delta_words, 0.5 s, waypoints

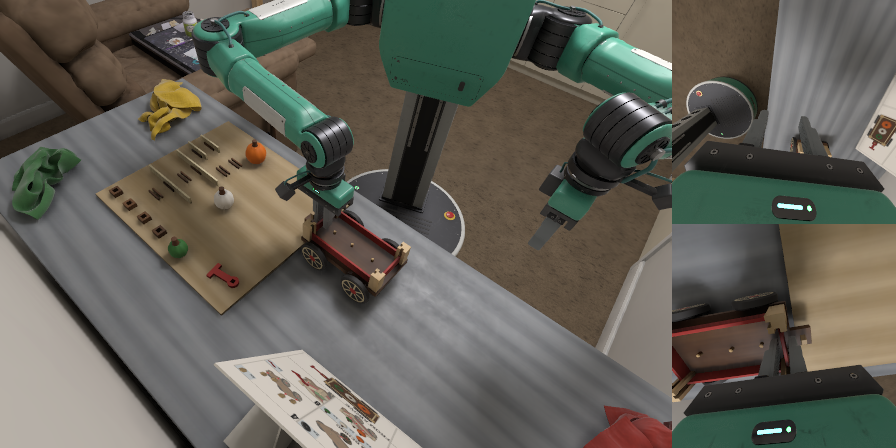R 14 647 536, 1 100 1, -76 0 65, 14. L 377 494 401, -2 100 0, -66 -1 -75, 46. Camera 724, 5 78 63, 100 -6 0

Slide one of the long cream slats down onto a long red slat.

R left 29 up 47 away 18 cw 8 open 6 L right 0 tipaway 0
